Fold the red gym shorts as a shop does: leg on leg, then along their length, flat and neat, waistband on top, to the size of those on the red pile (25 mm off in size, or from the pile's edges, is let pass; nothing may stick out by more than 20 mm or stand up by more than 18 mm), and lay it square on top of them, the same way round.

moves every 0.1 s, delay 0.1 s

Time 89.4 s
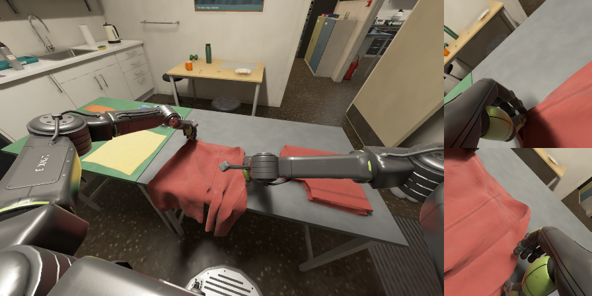C545 R525625327500600500506500600045t515517624i521577625m504577625r488577622l472579609e594555280 L461627391500600500465500406000t518453621i523442626m503449623r488450622l472448609e408556309 E515544

R496510499
R499502499
hold
hold
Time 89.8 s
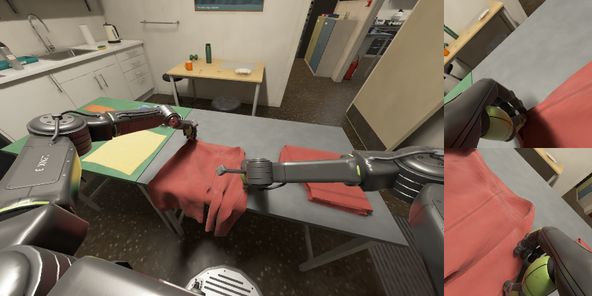C545 R523629327500600501509499600045t515517624i521577625m504577625r488577622l472579609e591558281 L461628391500600500465500406000t518453621i523442626m503449623r488450622l472448609e408556309 E515544

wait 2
R500502499
R501504499
R501505499
R501505499
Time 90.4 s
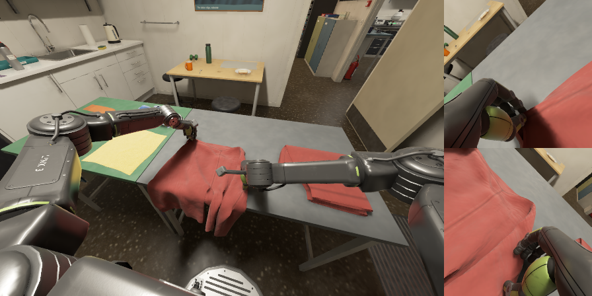C545 R523630327500600501509499600045t515517624i521577625m504577625r488577622l472579609e591558281 L461628391500600500465500406000t518453621i523442626m503449623r488450622l472448609e408556309 E515544

R501505498
R501505499
R501499499
hold
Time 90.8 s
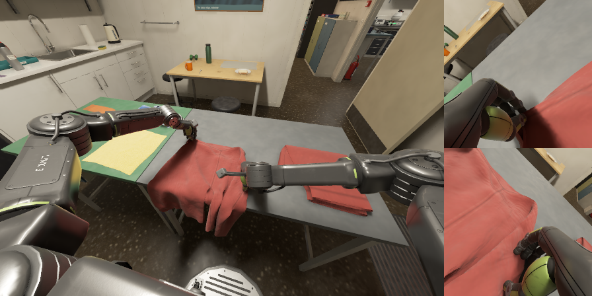C545 R523632327500600501509499600045t515516624i521576625m504577625r488577622l472579609e591560281 L461627391500600500465500406000t518453621i523442626m503449623r488450622l472448609e408556309 E515544

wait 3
Ri500501500
hold
R500500499
R500501499t500500501
R501502499
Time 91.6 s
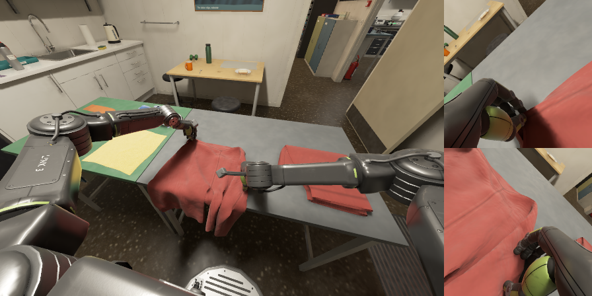C545 R523632327500600501509499600045t515517624i521577625m504577625r488577622l472579609e591559281 L461628391500600500465500406000t518453621i523442626m503449623r488450622l472448609e408556309 E515544

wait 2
Rt500502500r500496500l500497500
Rt500508499i500497500m500498500r500494500l500494500
Rt501516497i500493499m500496499
Rt501520496i500490499m500495499
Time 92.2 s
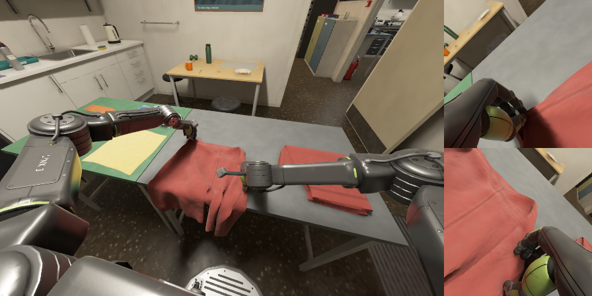C545 R523632327500600500509500600044t515518625i521576625m504576625r488574622l472576609e591559281 L461627391500600500465500406000t518453621i523442626m503449623r488450622l472448609e408557309 E515544

Rt501518496i500490499m500494499r500497500l500497500
R500502498i500492499m500495499r500496500l500496500
R500502498t500503500i500495500m500496500r500495500l500495500
Rt500498501i500498500r500495500l501496500
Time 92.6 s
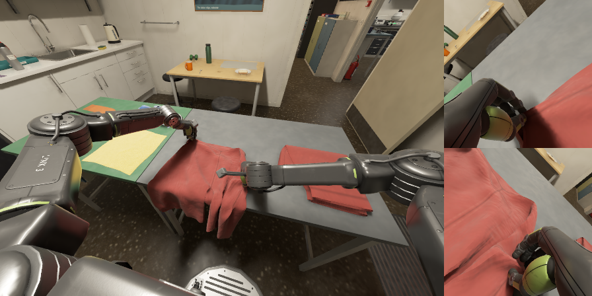C545 R523632327500600501509499600017t516536621i521567624m504570624r488570622l472571609e591560281 L461628391500600500465500406000t518453621i523442626m503449623r488450622l472448609e408557309 E515544

R501502498t500497501i500499500m500499501l501497500
R501503498499500500500t499496501i500501500r500499500l500499500
Rt499492502i500502501m500501501r500503500l500503500
Rt499490502i500504501m500502501r500505500l500505500
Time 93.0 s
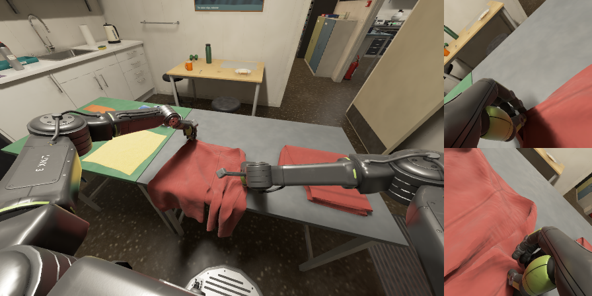C545 R523632327500600501509499600018t516534622i521566624m504568625r488565622l473567609e591560281 L461627391500600500465500406000t518453621i523442626m503449623r488450622l472448609e408557309 E515544

R501502498t499493502i500501501m500500501r500503500l500502500
Rt500494502i500501501
Rt500499501i500499501m500497500r500497500l500497500
Rt501509498i500496499m500497499r500493500l500494500
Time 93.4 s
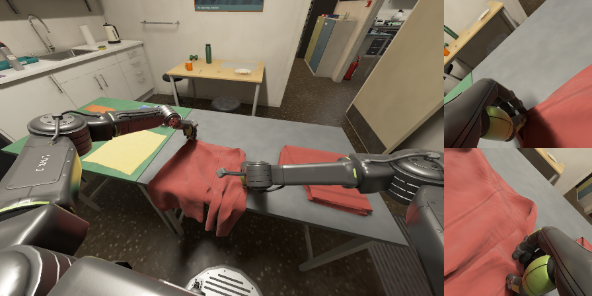C545 R523632327500600501509499600025t515528624i521567625m504568625r488569622l472570610e591560281 L461627391500600500465500406000t518453621i523442626m503449623r488450622l472448609e408557309 E515544

Rt502520494i500491497m500494498l500494500
Rt503530489i500485495m500492497r500495500
Rt503527488i499485495m500492498
Rt503523487i499485494m500492497r500498500l500498500
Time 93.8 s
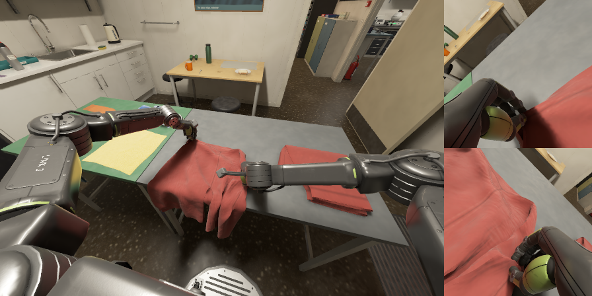C545 R523632327500600500509500600002t517544620i521559623m504562623r488562622l472564610e591560281 L461628391500600500465500406000t518453621i523442626m503449623r488450622l472448609e408557309 E515544

Rt503520489i499485495m500495499r500497500l500497500
Rt502518491i500486495l500497500
R501502498t502514494i500488497r500497500l500497500
R501503498t501510496i500490497m500498500r500497500l500497500
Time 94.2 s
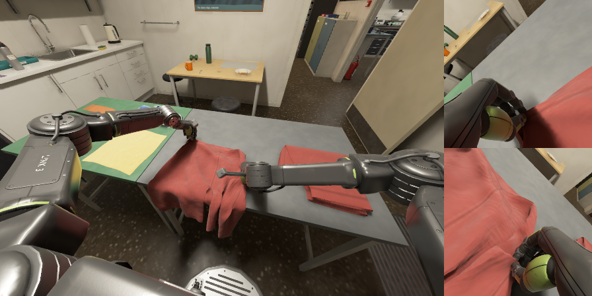C545 R523632327500600501509499600000t517547620i521560624m504557623r488559622l472561610e591560281 L461627391500600500465500406000t518453621i523442626m503449623r488450622l472448609e408556309 E515544

Rt500507497i499491498
Rt500507497r500498500l500498500
Rt501510496i499490497
R501503498t503521489i499484494m501494498
R501502498t503525485i499481492m501493497
Rt504527484i500480492m501493497r500499500l501499500
Rt504528483i501479491m500493497
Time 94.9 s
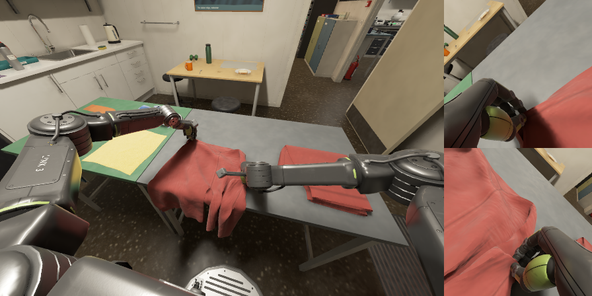C545 R523632327500600501509499600000t516546620i519559624m504556623r488556622l472558610e591560281 L461628391500600500465500406000t518453621i523442626m503449623r488450622l472448609e408557309 E515544

R501503498m500492497
Rt503527483i495480491r500498500l500498500
R500502498i491485493m501491496
Rt503527484i492484493m501491496
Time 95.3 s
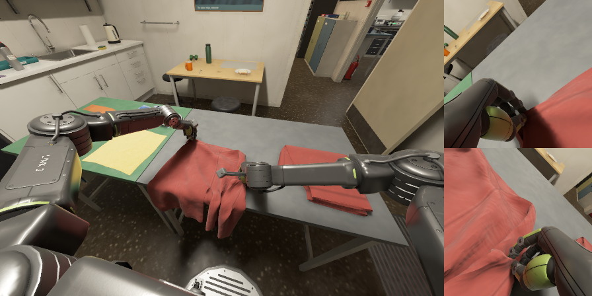C545 R523632327500600501509499600000t517549620i528554623m504556624r488554622l473556610e591560281 L461628391500600500465500406000t518453621i523442626m503449623r488450622l472448609e408557309 E515544

Ri495482492
Ri496481492
Rt505527483m500490495r500499500l500499500
Ri497479491
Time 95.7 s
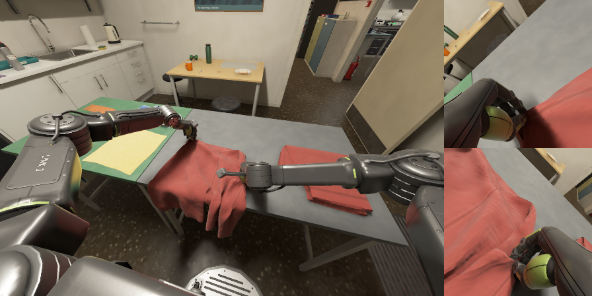C545 R523632327500600501509499600000t514550620i523556624m504556624r488553622l473555610e591560281 L461627391500600500465500406000t518453621i523442626m503449623r488450622l472448609e408557310 E515544

Ri501478490
R501498499500500500500m503489496
R501494499i500477490r500499500l500499500
R502489499m502488495
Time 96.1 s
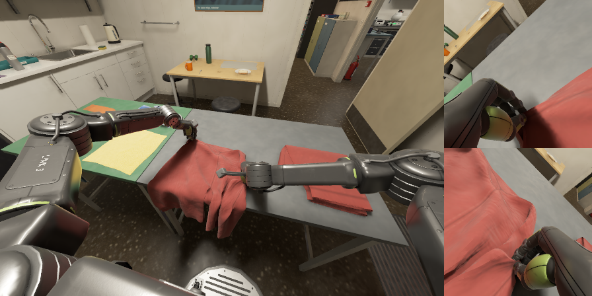C545 R523632327500600501509499600000t513550620i521557625m503557625r488552622l472554610e591559281 L461627391500600500465500406000t518453621i523442626m503449623r488450622l472448609e408557309 E515544

R503481499t506528482
R504474498t506529482m501487494r500499500l500499500
R505472498
R507472499500501500500
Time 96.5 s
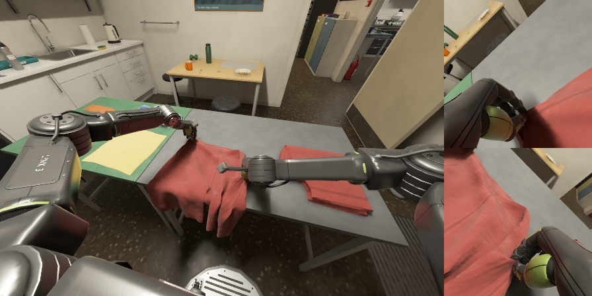C545 R524624326500600501509500600000t514549620i523556625m504557626r488551622l472553610e593555280 L461627391500600500465500406000t518453621i523442626m503449623r488450622l472448609e408556309 E515544

R510473499499502499500
R512474498499503499500i496477489
R514475497500504500500
R517477497500504500500
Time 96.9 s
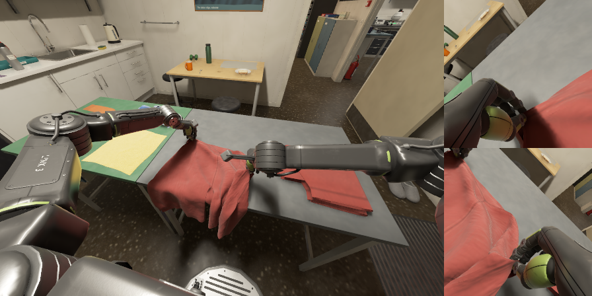C545 R528613326500600500512500599000t515549620i523556625m505557626r488551622l472553610e596548278 L461627391500600500465500406000t518453621i523442626m503449623r488450622l472448609e408556309 E515544

R518478496500503500500
R517480496500503500500
R513486497
R508491498500501500500
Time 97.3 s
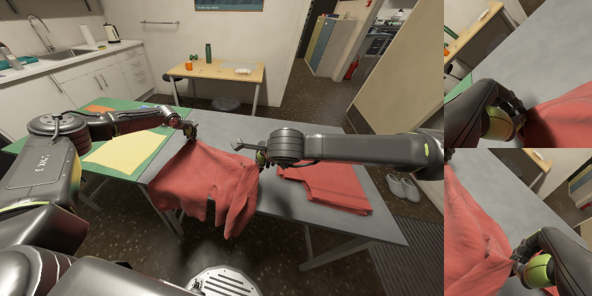C545 R535604325500600500517500599000t515549620i523556625m505557626r488551622l472553610e601543273 L461627391500600500465500406000t518453621i523442626m503449623r488450622l472448609e408556309 E515544

hold
hold
hold
hold
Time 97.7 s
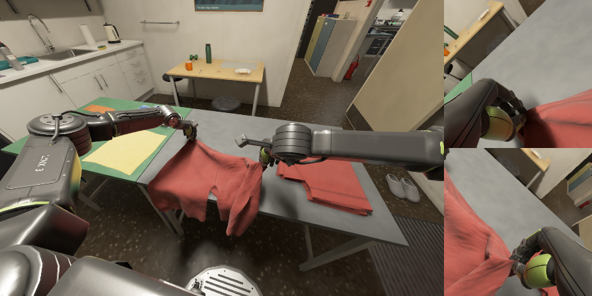C545 R537602325500600500518500598000t515549620i523556625m505557626r488551622l472553610e603541272 L461628391500600500465500406000t518453621i523442626m503449623r488450622l472448609e408556309 E515544

hold
hold
hold
hold
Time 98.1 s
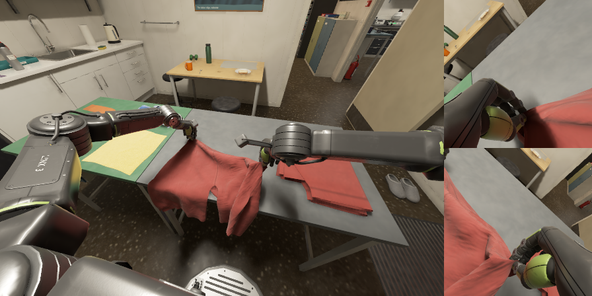C545 R537602325500600500518500598000t515549620i523556625m505557626r488551622l472553610e603542272 L461628391500600500465500406000t518453621i523442626m503449623r488450622l472448609e408556309 E515544

hold
hold
hold
hold
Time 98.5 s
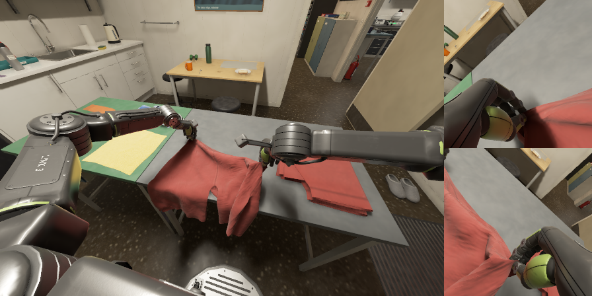C545 R537602325500600500518500598000t515549620i523556625m505557626r488551622l472553610e603542272 L461627391500600500465500406000t518453621i523442626m503449623r488450622l472448609e408556309 E515544

hold
hold
hold
hold
hold
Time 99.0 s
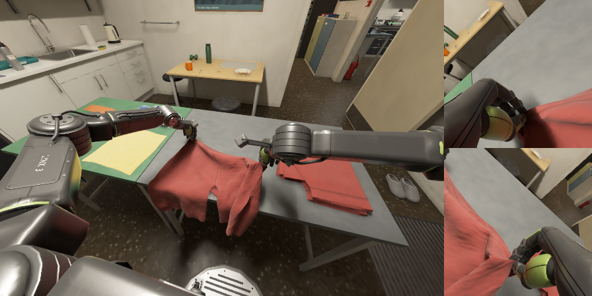C545 R537602325500600500518500598000t515549620i523556625m505557626r488551622l472553610e603542272 L461627391500600500465500406000t518453621i523442626m503449623r488450622l472448609e408556309 E515544

hold
R504502498500501500500
R508507498500502500500
R511512498500502500500
R513515497500503500500
